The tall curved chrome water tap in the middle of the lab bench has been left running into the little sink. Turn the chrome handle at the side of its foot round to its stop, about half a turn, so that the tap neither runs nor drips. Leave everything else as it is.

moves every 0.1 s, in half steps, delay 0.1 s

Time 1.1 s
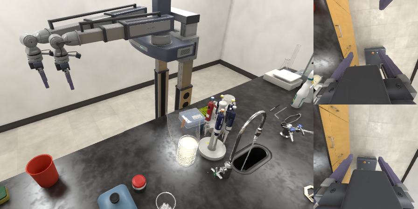C537 R340637485500600500449500586080e356574504 L377637479500600500449500586080e398574493

R501498502 L501498502
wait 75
L512498489493496504500
L525496473488492508500
L546494454479486512500
L558490439474482515500
L570486431470478516500
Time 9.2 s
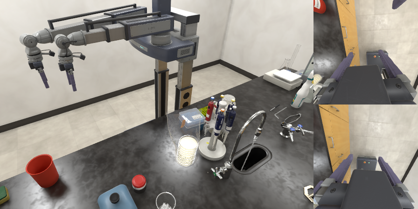C537 R340637485500600500449500586080e356574504 L383637473494599490443505582080e405574493

L574482431468476514500
L582478428469476511500
L587476425471476510500
L589474425471476507500
L593472427472474505500
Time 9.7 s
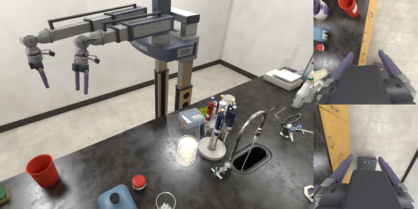C537 R340637485500600500449500586080e356574504 L403632454488592463426517565080e427574493

L594474429474474501500
L596474431477472498470
L597476432479472495500
L598476434483470492500
L601476435483470490500
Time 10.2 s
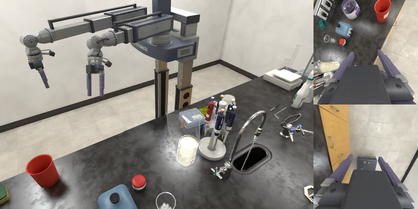C537 R340637485500600500449500586080e356574504 L427626436500583444414528542071e443574490

L599478436485468488500
L602478436487468487500
L603476438488466486500
L602476441490466485500
L602474443490464485500
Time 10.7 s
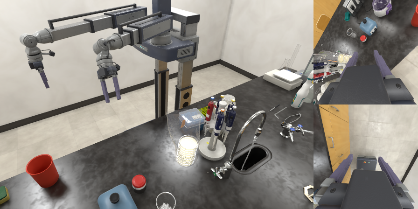C537 R340637484500600500449500586080e356574504 L453621419525575439409540513050e451574479

L603474445492464484500
L600472447492462484500
L597470451492462484500
L597468451492464484500
L595466455492464484500
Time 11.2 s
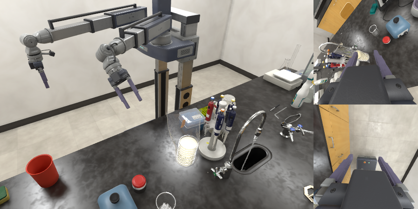C537 R340637484500600500449500586080e356574504 L478616405553566446417552481050e456574463

L595466458492464484500
L591464460490464482500
L591462460490464482500
L590460461490464482500
L589458464490464482500
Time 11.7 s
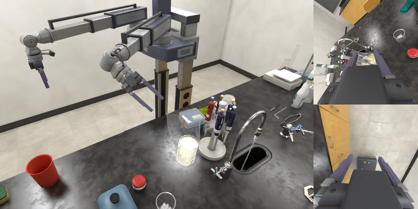C537 R340637484500600500449500586080e356574504 L502608393576553462435560453050e462574443

L586456463488466482500
L586456463488466482500
L588454462487466480500
L588452462487468480500
L590450461484468480500
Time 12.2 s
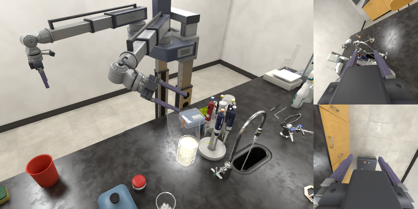C537 R340637484500600500449500586080e356574504 L524598383591537483462562431050e471574421

L591448460483470478500
L595446458483472478500
L591448460483476478500
L574456467487480480500
L554466476490486485500
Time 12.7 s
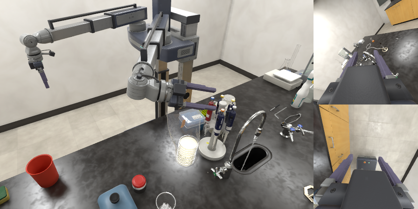C537 R340637484500600500449500586080e356574504 L547586372598518503492555417050e487574398

L528480488
hold
hold
hold
L499496503
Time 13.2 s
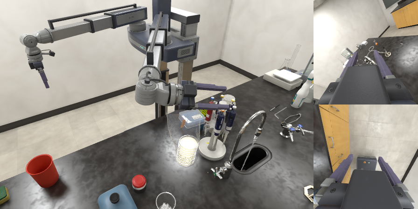C537 R340637484500600500449500586080e356574504 L552583370599514507498553415050e492574391

hold
hold
L499494506
hold
hold
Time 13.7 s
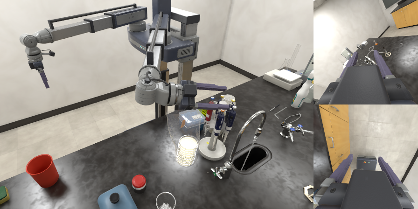C537 R340637484500600500449500586080e356574504 L552583370599513506498553415050e492574391

hold
hold
R499500503 L499498503
R499504503 L499504503
R499512503e500514500 L499510503e500514500
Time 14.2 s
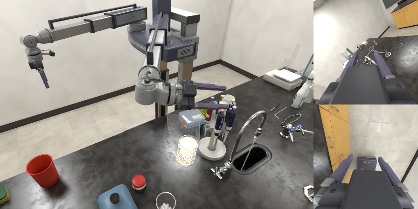C537 R340637484500600500449500586080e356574504 L552583370599513506498553415050e492574391

R499520503e500522500 L499518503e500522500
R499528503e500530500 L499526503e500530500
R499534503e500536500 L499532503e500536500
R499540503e500540500 L499538503e500540500
R501548502e502544499 L499544503e500544500
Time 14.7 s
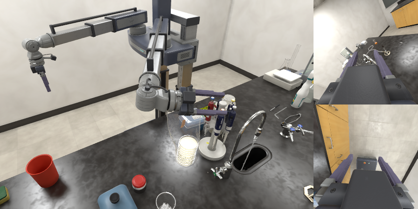C537 R340644484500600500449500586080e356580504 L552590370599514506498553415050e492580391

R501554502e502548499 L499550503e500548500
R499560503e500548500 L501556504e503548501
R499558503e500548500 L501554504e503548501
R499558503e500548500 L499550503e500548500
R500558500e502546499 L499548503e499546498
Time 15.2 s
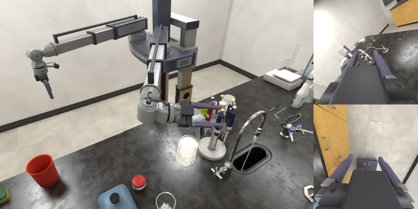C537 R340657485500600500449500586080e356592504 L552604370599515506498553415050e493592391

R498558501e500546500 L499548503e500546500
R499560503e500548500 L499550503499500496500e500548500
R499560503e501548502 L499550503e500548500
R499560503e500548500 L499548503e500548500
R499558503e500546500 L499548503e500546500
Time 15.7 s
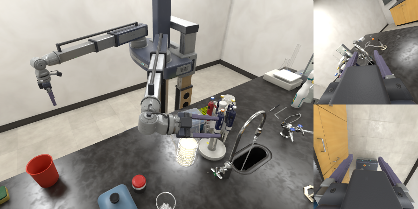C537 R340669484500600500449500586080e356605504 L552616370599515506498552415050e492605391

R499560503e500548500 L499550503e502548499
R501560502e500548500 L499550503e502548499
R501556502e502546499 L499546503e500546500
R501558502e500548500 L499548503e502548499
R499558503e500546500 L499548503e502546499
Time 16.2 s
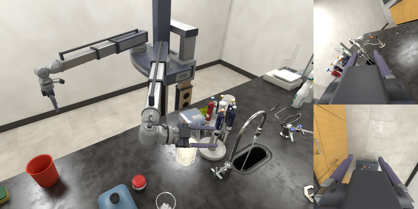C537 R340681484500600500449500586080e356617504 L552628370599515506498552415050e492617391

R499560503e500548500 L499550503e502548499
R499560503e500546500 L499550503e502546499
R498556501e500546500 L499548503e502546499
R498558501e500548500 L501548502e502548499
R499558503e500546500 L501548502e502546499
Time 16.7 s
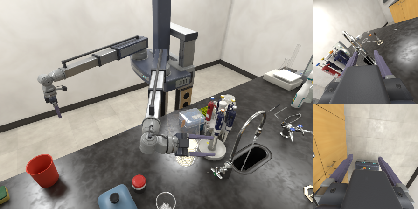C537 R340694484500600500449500586080e356630504 L552641370599515506498552415050e492630391

R499558503e501548502 L499548503e502548499
R501558502e500548500 L499548503e500548500
R501560502e500548500 L499550503e500548500
R501558502e502548499 L499550503e500548500
R499558503e500546500 L499550503e500546500
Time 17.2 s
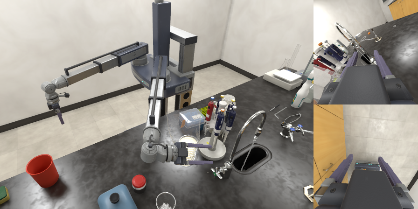C537 R340706484500600500449500586080e356642504 L552653370599515506498552415050e492642391

R498560501e500548500 L499550503e500548500
R498560501e500548500 L499550503e500548500
R499558503e500548500 L499548503e500548500
R501558502e501548502 L499548503e502548499
R501558502e500548500 L501548502e501548497
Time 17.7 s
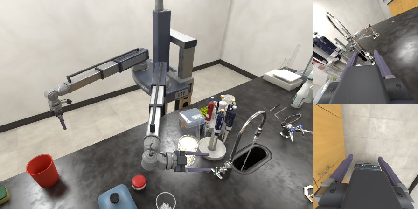C537 R340719485500600500449500586080e356655504 L552666370599515506498552415050e492655391

R500558500e500548500 L500548500e501548497
R499556503e500548500 L498548501e501548497
R499552503e500546500 L499542503e500546500
R499546503e500548500 L499536503e500548500
R498536501e500538500 L499530503e500538500
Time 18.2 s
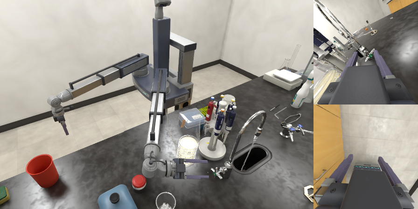C537 R340731485500600500449500586080e356667504 L552678370599514506498552415050e492667391

R500524500e500528500 L499522503e500528500
R501512502e500516500 L499512503e500516500
R501506502e501508502 L501506502e502508499
hold
hold
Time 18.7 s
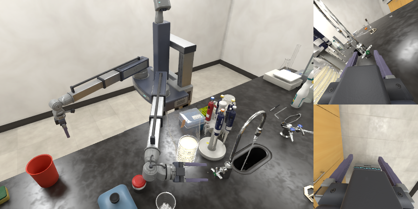C537 R340737484500600500449500586080e356674504 L552683370599513506498552415050e492674391

L499496503
hold
R499498503
hold
hold
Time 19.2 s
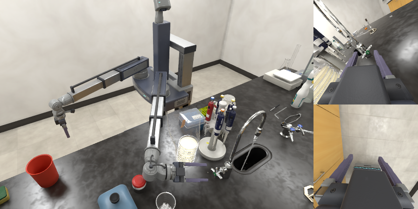C537 R340737484500600500449500586080e356674504 L552683370599513506498552415050e492674391

hold
hold
hold
hold
hold
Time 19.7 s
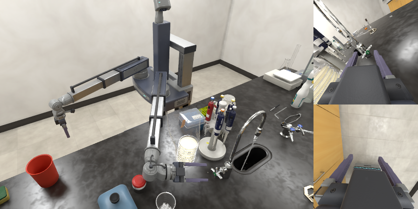C537 R340737485500600500449500586080e356674504 L552683370599513506498552415050e492674391

hold
hold
hold
hold
hold
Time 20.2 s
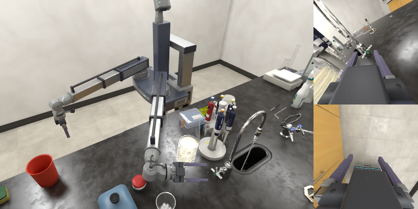C537 R340737485500600500449500586080e356674504 L552683370599513506498552415050e492674391

hold
hold
hold
hold
hold
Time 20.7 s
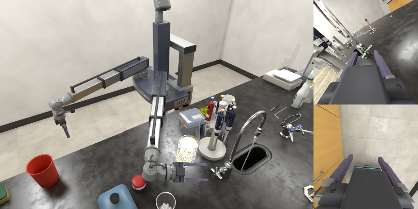C537 R340737485500600500449500586080e356674504 L552683370599513506498552415050e492674391

hold
hold
hold
hold
L514506510503494505500
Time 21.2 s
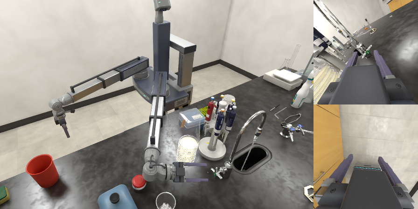C537 R340737485500600500449500586080e356674504 L552683370599513506498552415050e492674391

L528516517507486510500
L536518514505484511500
L535514505501484509500
L540512502500486507500
L544514504498488508500
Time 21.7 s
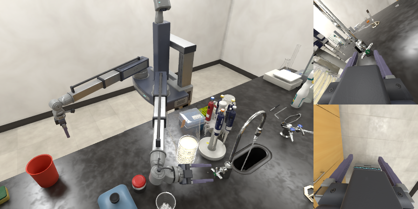C537 R340737485500600500449500586080e356674504 L559687372596520518504555417050e499674387

L542510508500492507500
L530506509502498506500
L519502507512504507500
L511500505524508508500
L505498504544512511500
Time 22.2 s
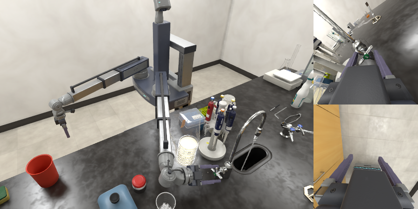C537 R340737485500600500449500586080e356674504 L568690373595524522503560420050e508674385

L502496503559514513500
L501496502577520518500
L500496500594524521500
L500496500603528524500
L499496498606528525500
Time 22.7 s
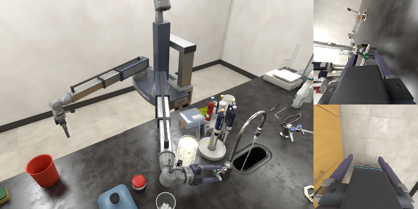C537 R340737485500600500449500586080e356674504 L568690373594525522482594470051e509674385

L499494498608528524500
L498494497605528523500
L496494498607530522500
L496494498605530523500
L496496498606530525500
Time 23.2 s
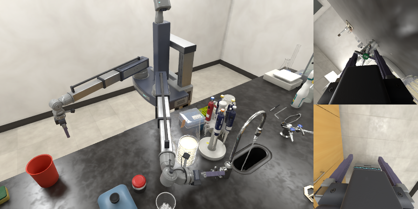C537 R340737485500600500449500586080e356674504 L569690374594525522467574559051e509674385

L496496498606528525500
L496496498606530525500
L497496499606530525500
L498496501606530525500
L498496501603528524500
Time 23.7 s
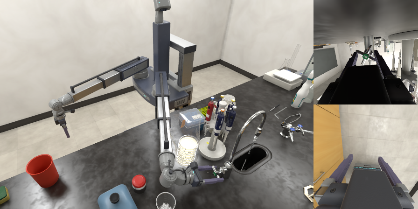C537 R340737484500600500449500586080e356674504 L568690373594525522479491597051e509674385

L499496503592526522500
L501494502577522518500
L501494502561516515500
L501494502546512510500
L501494502532508508500
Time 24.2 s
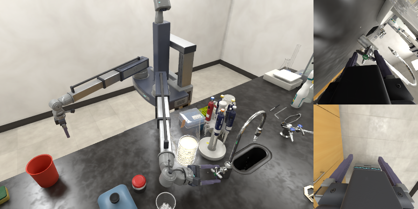C537 R340737485500600500449500586080e356674504 L568690373594525522502431572051e508674385

L503494501522506504500
L503494501514502503500
L503494501510502500500
hold
hold
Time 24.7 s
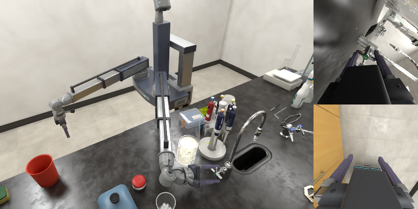C537 R340737485500600500449500586080e356674504 L568690373594525521506424565052e508674385

hold
L503494501494496499500
L500492500481494493528
L492492498476492492500
L479490497478494493500
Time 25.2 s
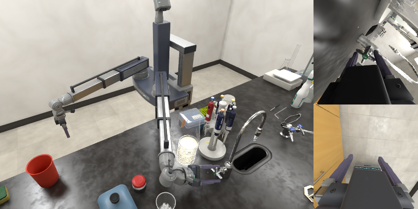C537 R340737485500600500449500586080e356674504 L568690373595524521502430572050e508674385

L464486493487496492500
L456478491496500491500
L457460493503506483500
L464444497506510477500
L472432502505512472500
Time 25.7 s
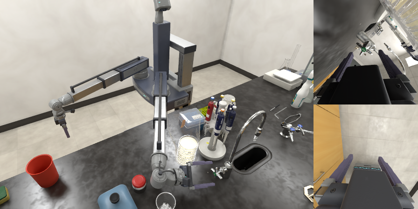C537 R340737485500600500449500586080e356674504 L559684371597516520495435576080e500674384

L475428502505514468500
L476428504503516469500
L480432506503514472500
L487444506503512476500
L492458506502508482500
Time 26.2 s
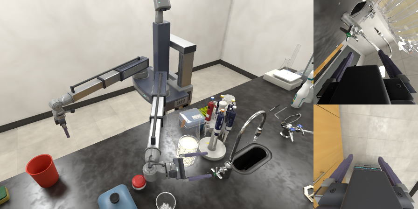C537 R340737485500600500449500586080e356674504 L553668371599490508488435575080e493674391

L497474502
hold
hold
L499496503
hold
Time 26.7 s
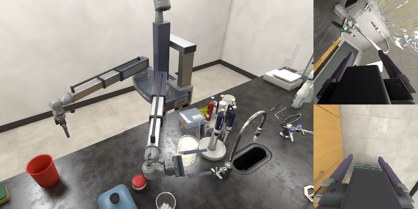C537 R340737485500600500449500586080e356674504 L552665371599484505486435575080e492674393

hold
hold
hold
hold
hold
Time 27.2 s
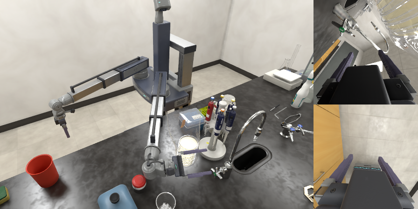C537 R340737485500600500449500586080e356674504 L552665372599484505486435575080e492674393

hold
hold
hold
hold
hold
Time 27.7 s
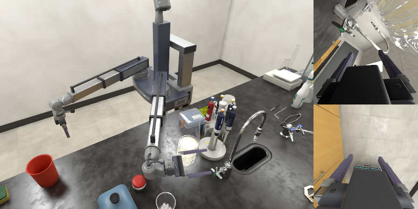C537 R340737485500600500449500586080e356674504 L552665372599484505486435575080e492674393

hold
hold
hold
hold
hold
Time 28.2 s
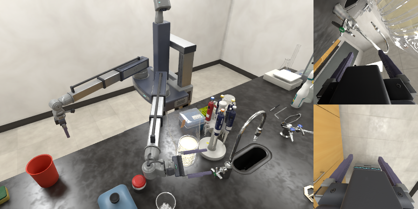C537 R340737485500600500449500586080e356674504 L552665372599484505486435575080e492674393

hold
hold
hold
hold
hold
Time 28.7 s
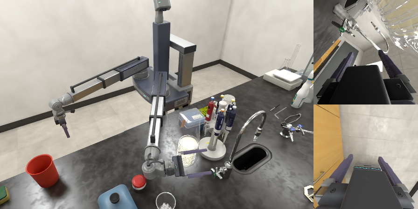C537 R340737485500600500449500586080e356674504 L552665372599484505486435575080e492674393

hold
hold
hold
hold
hold
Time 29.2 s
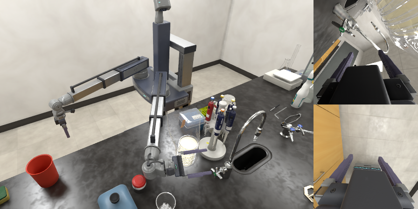C537 R340737485500600500449500586080e356674504 L552665372599484505486435575080e492674393

done
